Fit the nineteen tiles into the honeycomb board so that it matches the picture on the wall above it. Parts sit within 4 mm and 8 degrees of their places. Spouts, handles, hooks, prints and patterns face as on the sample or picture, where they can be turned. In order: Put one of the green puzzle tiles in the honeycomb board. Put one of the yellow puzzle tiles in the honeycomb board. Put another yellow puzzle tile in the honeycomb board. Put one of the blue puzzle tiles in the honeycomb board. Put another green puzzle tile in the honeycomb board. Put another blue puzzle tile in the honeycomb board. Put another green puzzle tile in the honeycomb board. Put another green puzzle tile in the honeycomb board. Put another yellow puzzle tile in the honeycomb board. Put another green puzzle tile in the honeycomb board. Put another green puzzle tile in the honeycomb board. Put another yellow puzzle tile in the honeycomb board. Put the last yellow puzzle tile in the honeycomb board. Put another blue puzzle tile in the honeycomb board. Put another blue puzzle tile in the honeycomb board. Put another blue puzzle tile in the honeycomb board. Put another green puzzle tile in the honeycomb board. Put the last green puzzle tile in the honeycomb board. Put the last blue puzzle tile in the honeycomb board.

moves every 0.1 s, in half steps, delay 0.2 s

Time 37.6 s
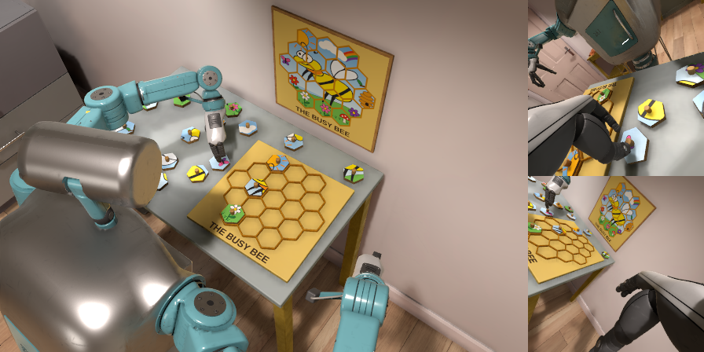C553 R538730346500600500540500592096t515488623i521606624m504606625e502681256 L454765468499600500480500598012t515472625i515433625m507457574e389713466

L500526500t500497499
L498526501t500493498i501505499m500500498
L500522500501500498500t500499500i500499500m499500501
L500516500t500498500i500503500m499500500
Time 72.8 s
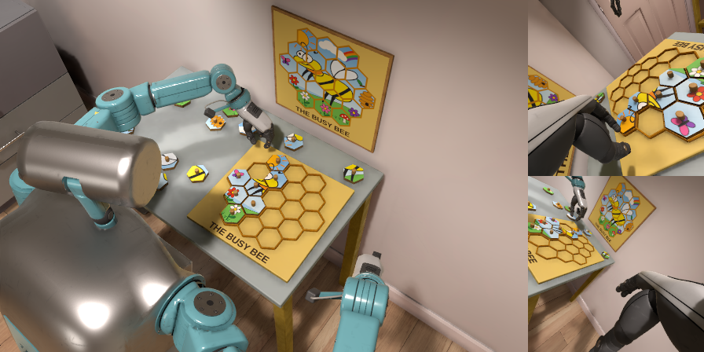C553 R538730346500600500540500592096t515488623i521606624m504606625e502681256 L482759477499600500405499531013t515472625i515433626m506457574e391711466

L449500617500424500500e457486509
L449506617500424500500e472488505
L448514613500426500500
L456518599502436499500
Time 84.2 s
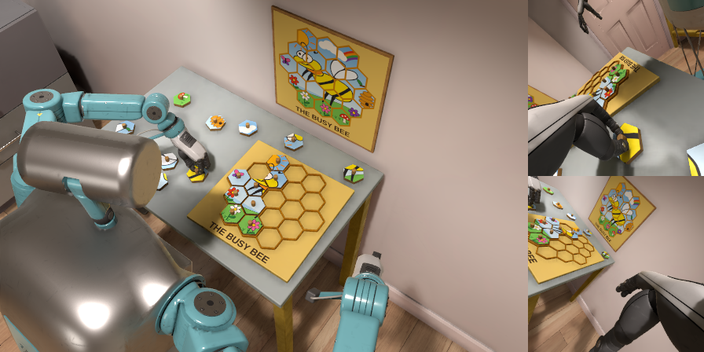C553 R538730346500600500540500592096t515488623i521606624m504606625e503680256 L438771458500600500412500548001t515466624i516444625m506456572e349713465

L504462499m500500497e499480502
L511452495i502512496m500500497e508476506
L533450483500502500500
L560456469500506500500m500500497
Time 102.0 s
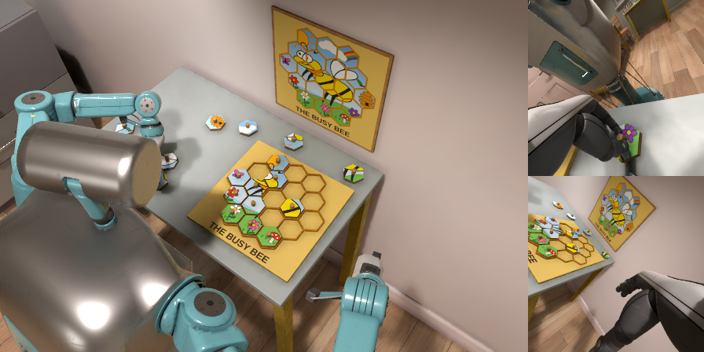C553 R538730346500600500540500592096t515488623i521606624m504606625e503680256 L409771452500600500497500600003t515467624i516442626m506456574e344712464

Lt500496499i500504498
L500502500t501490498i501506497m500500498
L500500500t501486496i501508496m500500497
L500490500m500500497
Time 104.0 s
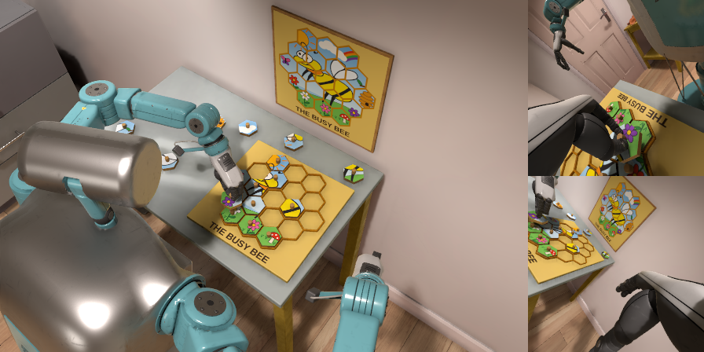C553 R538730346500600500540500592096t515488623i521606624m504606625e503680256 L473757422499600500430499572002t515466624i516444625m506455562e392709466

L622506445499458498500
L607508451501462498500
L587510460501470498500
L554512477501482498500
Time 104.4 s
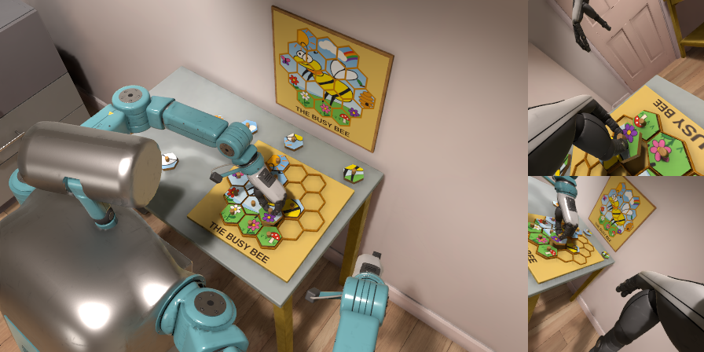C553 R538730346500600500540500592096t515488623i521606624m504606625e502681256 L500759409499600499412499547002t515466624i516444625m506455562e414708456

L527510491501490498500
L510506499
hold
L500502500
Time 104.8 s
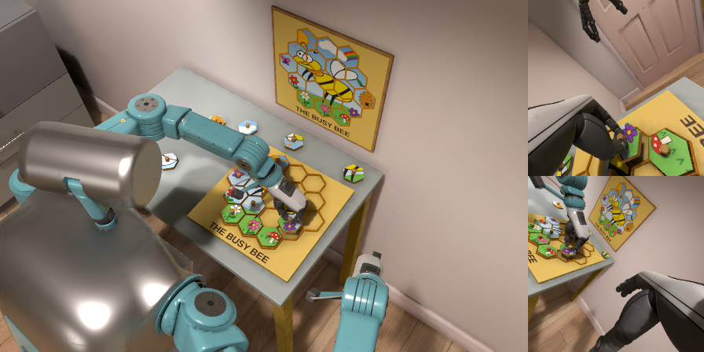C553 R538730346500600500540500592096t515488623i521606624m504606625e502681256 L505760407500600500409500541002t515466624i516444625m506455562e420708451

hold
hold
hold
L499510502
L499520502500498500500
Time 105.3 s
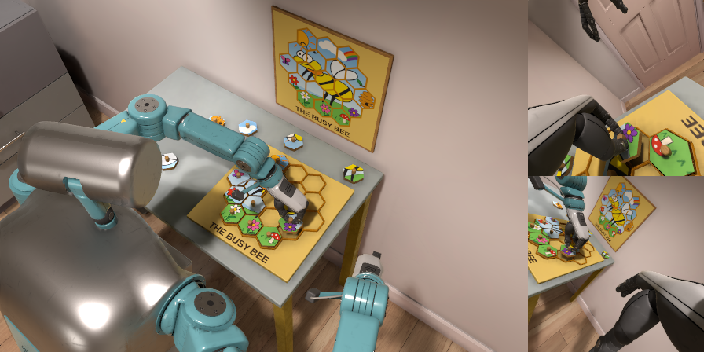C553 R538730346500600500540500592096t515488623i521606624m504606625e502681256 L505760407500600500409500541002t515466624i516444625m506455562e420708451

L499524502500496500500
L498524501
L500522500
L500518500
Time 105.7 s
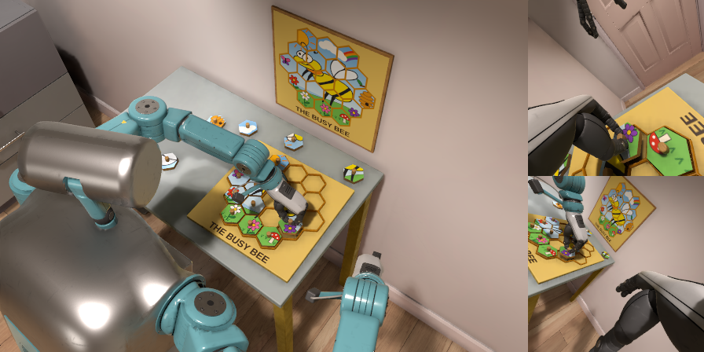C553 R538730346500600500540500592096t515488623i521606624m504606625e502681256 L505764408500600500408500539002t515466624i516444625m506455562e419711451

L500512500
Lt501492498i501507498
L500504500t500498499i500503499
Lt500501500i500499500
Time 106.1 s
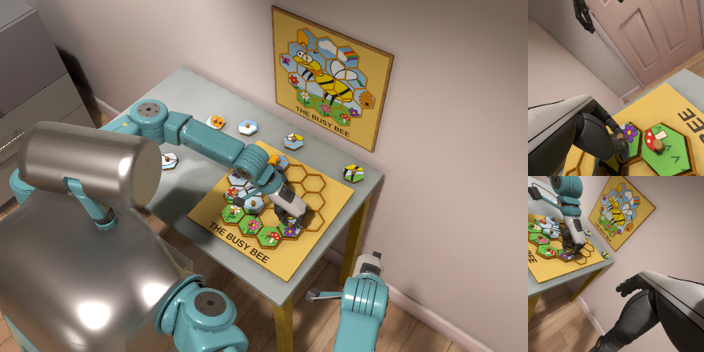C553 R538730346500600500540500592096t515488623i521606624m504606625e502681256 L505767407500600500408500539002t515466624i516444625m506455562e419713451

Lt500502500
Lt500502500i500498500
Lt500503500i500498500
Lt500504500i500496500
Lt499504500
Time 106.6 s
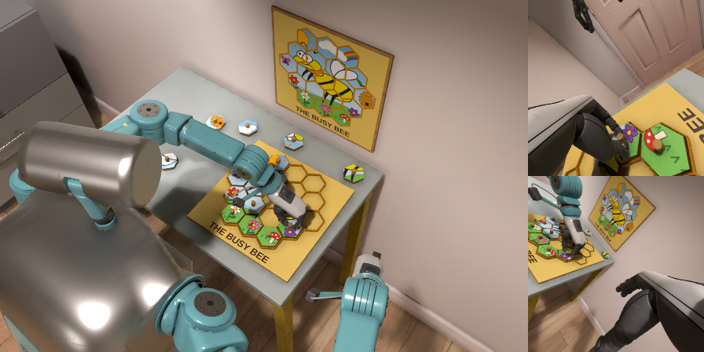C553 R538730346500600500540500592096t515488623i521606624m504606625e502681256 L505767407500600500408500539005t515468624i516442625m506455562e419713451

Lt500501500i499496500m500500502
L500500500t500499500i499497500
Lt500501501i499496500m500503504
L500492500m500501504
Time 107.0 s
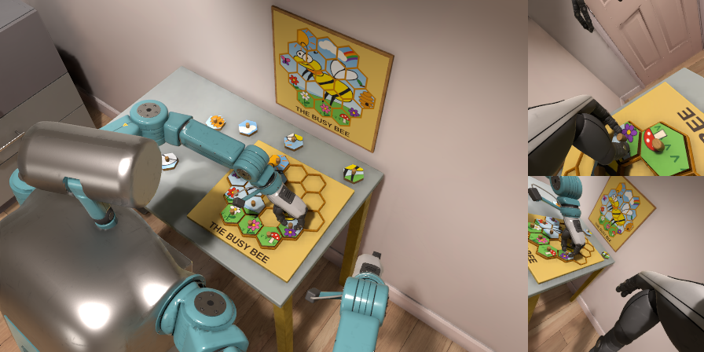C553 R538730346500600500540500592096t515488623i521606624m504606625e502681256 L505768407500600500408500539010t515471624i516437625m506455564e419713451

L500484500t500502500i500497500m500501508e501484502
L501474502
L497468505500498500500
L487468522500490500500m500500502
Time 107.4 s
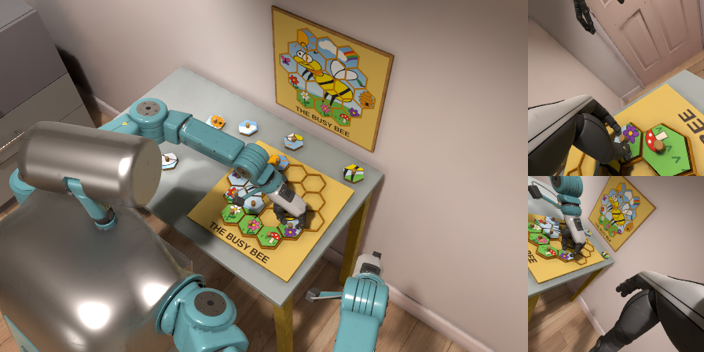C553 R538730346500600500540500592096t515488623i521606624m504606625e502681256 L505765408500600500408500539012t515472624i516434625m507457571e419710451

L475472544500482500500m500500502
L460480575500470500500
L446490599500460500500
L437496612500454500500e415488547
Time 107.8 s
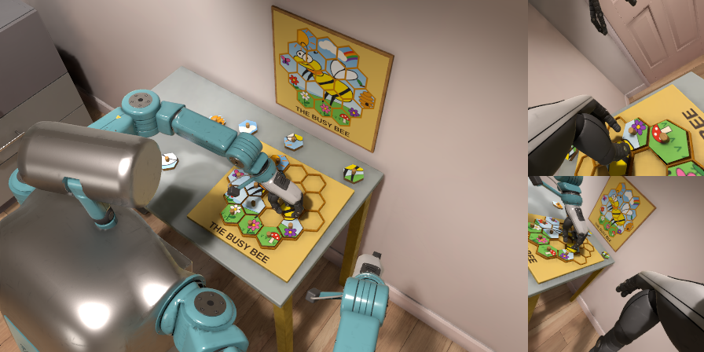C553 R538730346500600500540500592096t515488623i521606624m504606625e502681256 L500759417500600500404500527012t515472624i516433625m507457574e412707457

L434500617500450500500e414488542
L434500617501450502500e416492533
L435502619501452502500e420498526
L435500619500452500500e422498519
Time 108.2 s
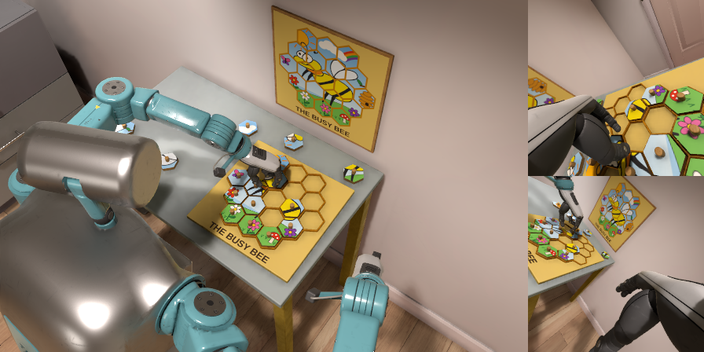C553 R538730346500600500540500592096t515488623i521606624m504606625e502681256 L485758444500600500401500487012t515472624i516433625m507457574e394705466

L435502619500450500500e427498515
L436500618501450502500e434496509
L436500617501450502500e441496505
L434500617500450500500e447496504
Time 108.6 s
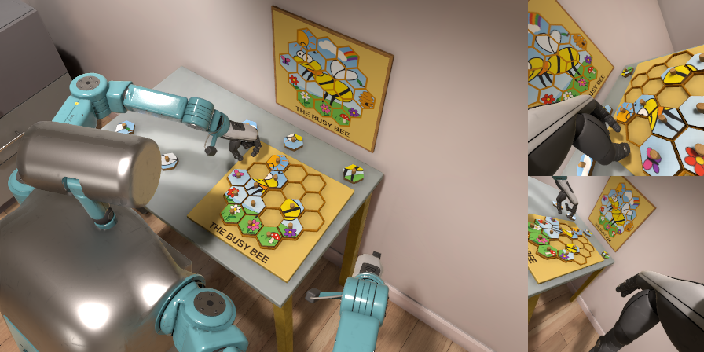C553 R538730346500600500540500592096t515488623i521606624m504606625e502681256 L471758469500600500412500453012t515472624i516433625m507457574e378705469

L434502617500452500500e453498502
L435506619501452502500e463500500
L437512614502452501500e475504498
L444520600502458499500e483508498
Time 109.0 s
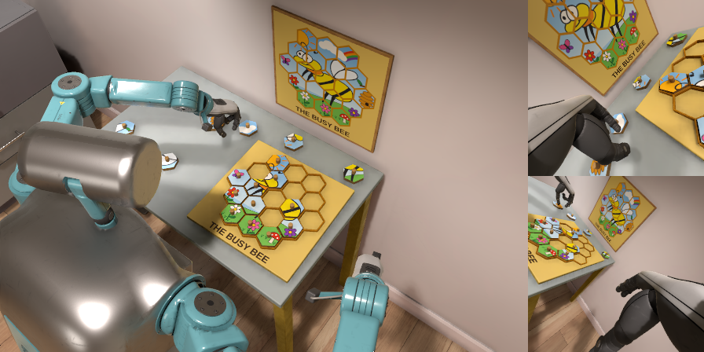C553 R538730346500600500540500592096t515488623i521606624m504606625e502681256 L459759491500600499431500428012t515472624i516433625m507457574e368704470

L455522580500466500500
L474520550500480500500
L487516522502490501500
L496510507
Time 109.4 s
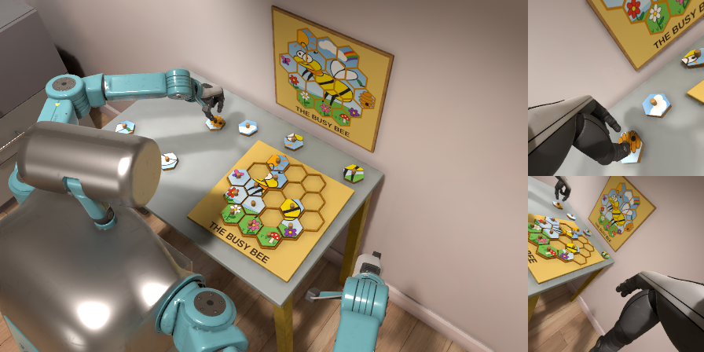C553 R538730346500600500540500592096t515488623i521606624m504606625e502680256 L449764509500600499451500413012t515472624i516433625m507457574e366706469

hold
L502502499500500500500
hold
hold
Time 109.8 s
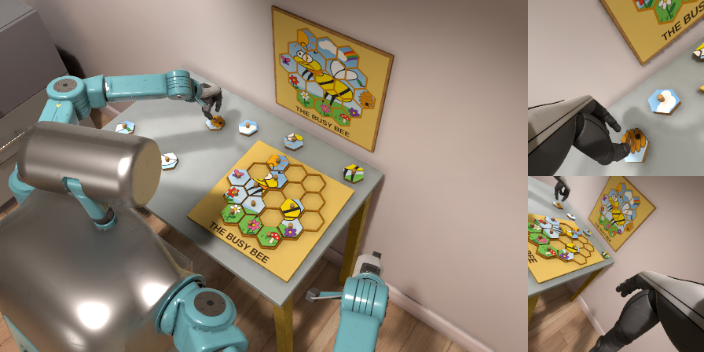C553 R538730346500600500540500592096t515488623i521606624m504606625e503680256 L448765509500600500452500412012t515472624i516433625m507457574e366707469

hold
L500510500
L498520501t500498500i499503500
L498526501i500503499
L500526500t501494499i501507498m500500498
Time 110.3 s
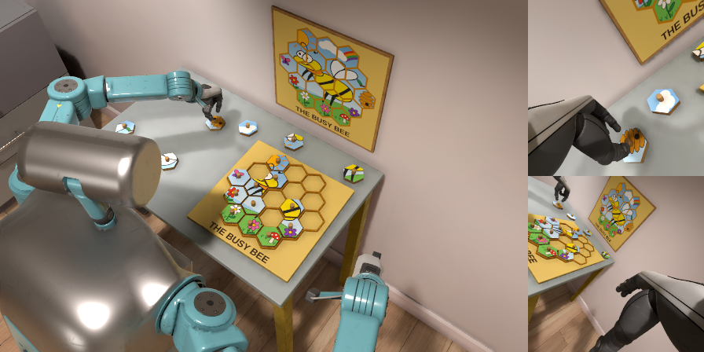C553 R538730346500600500540500592096t515488623i521606624m504606625e503680256 L448767509500600500452500412012t515472624i515434626m507457574e366708469

L500520500t500501500i500501500m500499500
L500516500t500498500i500503500m500500499
Lt499501501i499498501m500500501
Lt500497501i500503501
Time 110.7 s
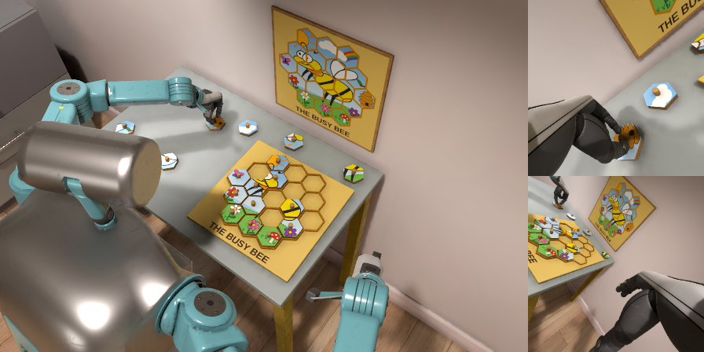C553 R538730346500600500540500592096t515488623i521606624m504606625e503680256 L448771509500600500452500412008t515470624i516438625m507456573e366710469

L500500500t500496500
Lt500495500i500505500
Lt500499500i501507500
Li501507500
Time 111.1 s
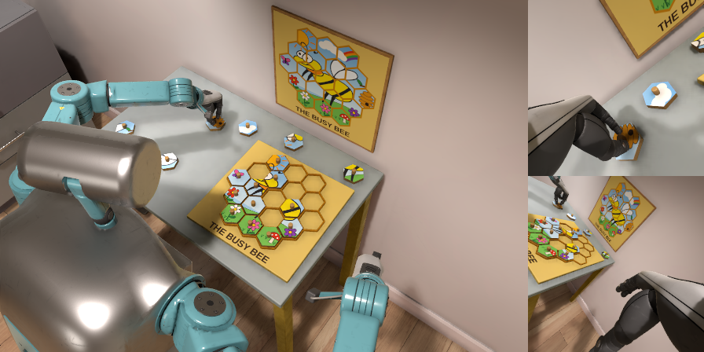C553 R538730346500600500540500592096t515488623i521606624m504606625e503680256 L448771509500600500452500412003t515467625i516441626m507457574e367710469

Li501507499
Lt501494498i501505498
Lt501489497i501507497m500500498
L500500500t501485496i502510496m500500497
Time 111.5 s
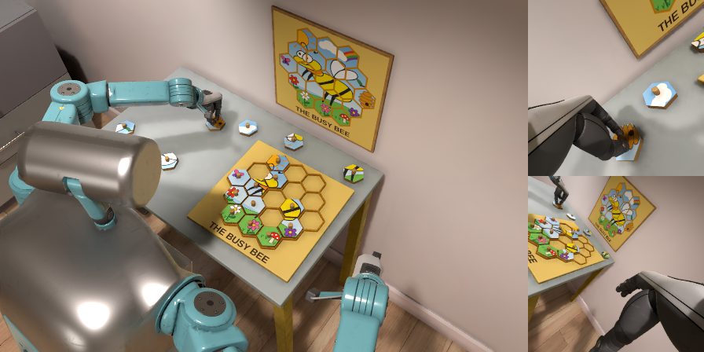C553 R538730346500600500540500592096t515488623i521606624m504606625e503680256 L448771509500600500452500412003t515468625i516445626m507457574e367710469

L500490500m500500497
L500478500t501487496m500500497
L503462497500502500500t501489497m500500497
L508452490500504500500
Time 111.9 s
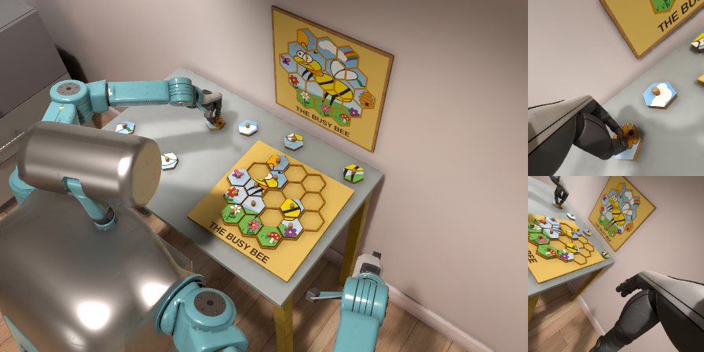C553 R538730346500600500540500592096t515488623i521606624m504606625e503680256 L448769509500600500452500412000t515466624i517444626m507457570e366709469

L523450471500510500500m500500497e505474503
L540456448500518500500e513476503
L559470420500528500500m500500497e530486502
L571486402498536501500e542494501
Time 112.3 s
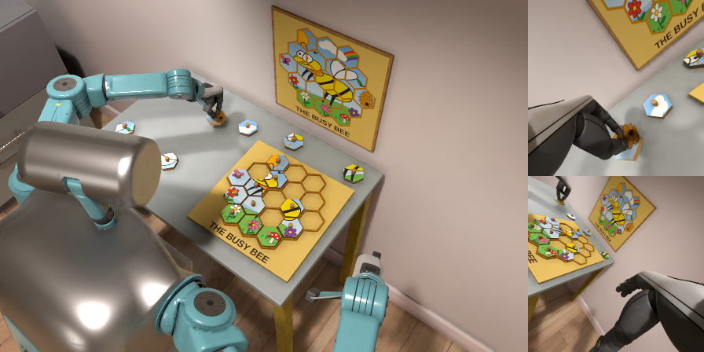C553 R538730346500600500540500592096t515488623i521606624m504606625e503680256 L453760503500600500446500416001t515466625i517444626m507456567e367705470

L577496394500540500500m500500497e549500499
L581498391500540500500e557502497
L581500391500538500500e564502493
L581500391498538501500t502489497m500499499e568502490
